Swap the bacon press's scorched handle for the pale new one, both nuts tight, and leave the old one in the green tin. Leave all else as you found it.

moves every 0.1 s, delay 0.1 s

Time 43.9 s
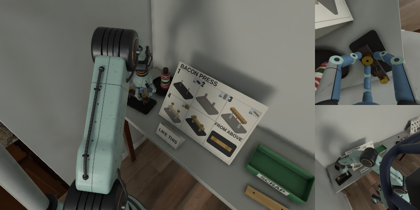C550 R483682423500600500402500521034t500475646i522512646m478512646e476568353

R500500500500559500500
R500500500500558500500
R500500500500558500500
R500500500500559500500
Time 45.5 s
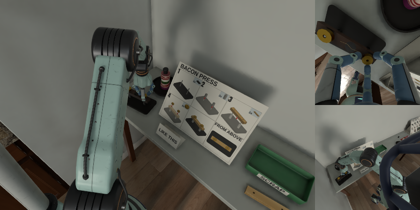C550 R483682423500600500573500432034t500475646i522513646m478513646e476568353

R500500500501558500500
R500500500501555500500
R500500500500534500500
R499500500500512500500
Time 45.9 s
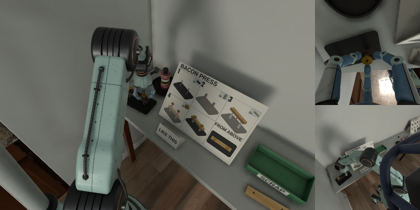C550 R483682423500600500509500400034t500475646i522513646m478513646e476568353

R500500500
hold
Rt500505500i495497500m505497500
R500500500500499500500t500501500i498499500m502499500
Rt500505499i494496498m507496498
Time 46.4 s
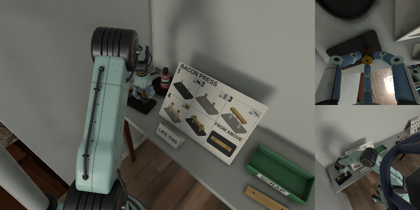C550 R483682423500600500507500400030t500477646i520512646m480512647e476568353

R499500500500499500500t500505500i496498500m504498500
R499500500500497500500t500504500
R500500500500492500500t500501500i499500500m501499500
R500500500499484500500t500504497i493496496m506496496
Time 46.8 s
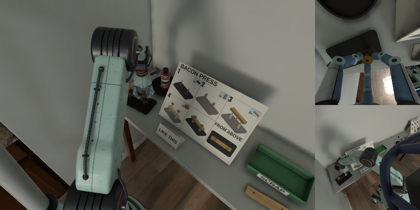C550 R483681424500600501511501401025t500479647i517510647m483510647e476568353

R500501500499467500500t500508495i489492493m512494493
R500500500500450500500t500510495i488491493m513494493
R500499500500443500500t500509496m512495494
R500499501500441500500
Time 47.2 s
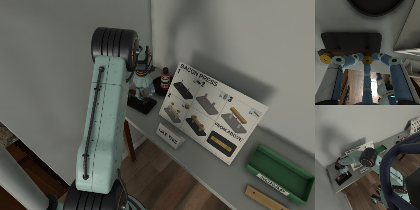C550 R483682423500600500554500416022t500480645i516510645m484508645e476568353

R500499501500440500500
R500499500500441500500t500508497i490491494
R499499500500442500500
R499499500500441501500
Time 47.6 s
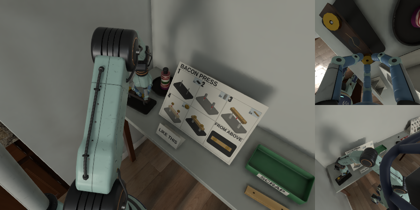C550 R483682423500600500600500501022t500480645i516510646m484509645e476568353

R500499500500440501500
R500500500500441500500
R499500500500441499500i489491494m511496495
R499500500500441500500
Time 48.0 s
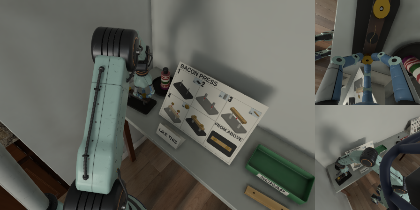C550 R483681424500600500570500572022t500480646i517510646m485509645e476568353

R500500500499440500500
R500500500499442500500
R499500500500441500500
R500500499500441500500
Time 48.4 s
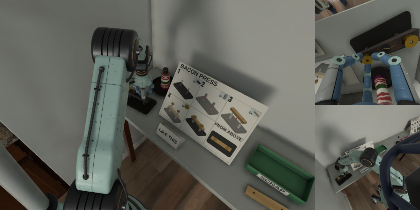C550 R483681424500600500488500599022t500480646i517509646m485509645e476568353

R500500499500442500500
R500500500500441500500
R500499499500441500500
R500499499500440500500
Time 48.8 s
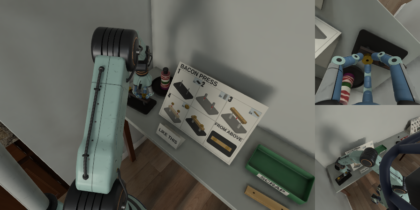C550 R483682424500600500410500543022t500480646i517509646m485510645e476568353

R500500500500441499500
R500500500500442499500
R500500499500442500500
R500499500500441500500i488492493m509495495
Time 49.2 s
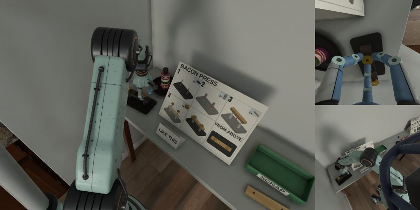C550 R483681424500600500406500467022t500480646i517509646m485509645e476568353

R500499500500441500500
R500500500500446500500
R501500500500466500500
R501500500500489500500
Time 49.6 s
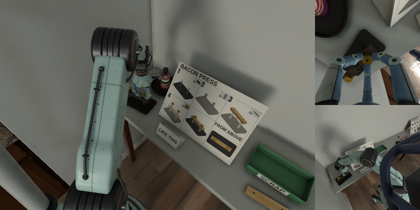C550 R483681424500600500470500404022t500480646i517509645m485509645e476568353

R500500500500498500500
hold
Rt500507497i491493495m507496497
R500500500500501500500t500502499i497498499m502499499
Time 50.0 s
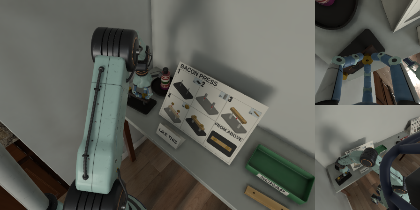C550 R483681424500600500475500403022t500480646i517509645m485509645e476568353

R500499500500503500500t500499500i501501500m499501500
R500499500500509500500t500497500i503502500m497502500
R500500500500518500500
R500500500500530500500t500498500
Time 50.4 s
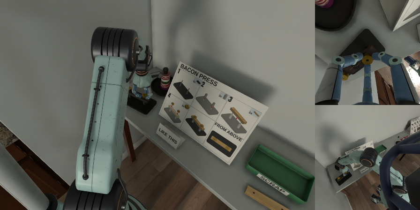C550 R483681424500600500465500406027t500478646i519511646m482510645e476568353

R500500500500540500500m498501500
R500500500500546500500t500498501i502501501m498501501
R500500500500546500500m497501501
R500500500500546500500m498501501
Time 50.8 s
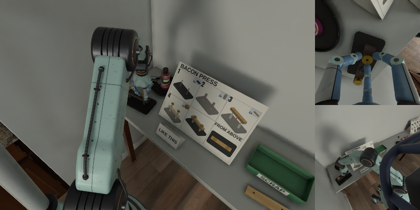C550 R483681424500600500417500444031t500476646i520512646m480511645e476568353

R500500500500546500500t500499500m498501501
R500500500500546500500
R500500500500543500500i501500500
R500500500500527500500
